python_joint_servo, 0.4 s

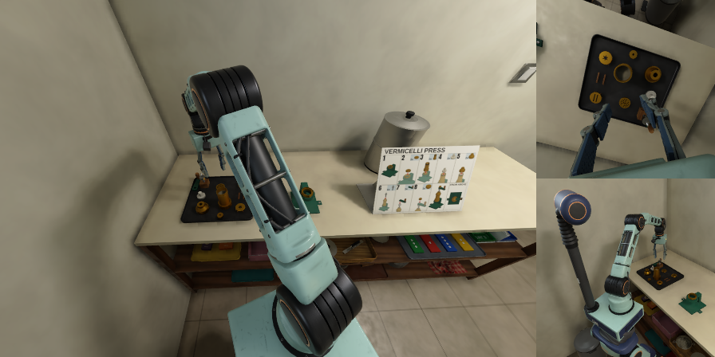R joints -13 41 -5 74 4 65 -6, 614 104 986, -1 0 -100, -23 97 0, 64. Torso joints 359. Base. Head -22 45. Camera -4 104 1498, 66 -27 -71, -38 -93 0
arm.servo_j([-0.231, 0.718, -0.091, 1.289, 0.068, 1.142, -0.096])
arm.gripper.move(0.064)
torso.move(0.359)
base.move(0.000, 0.000, 0.000)
head.move(-0.385, 0.784)

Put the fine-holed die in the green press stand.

arm.servo_j([-0.191, 0.961, -0.067, 1.108, 0.060, 1.067, -0.177])
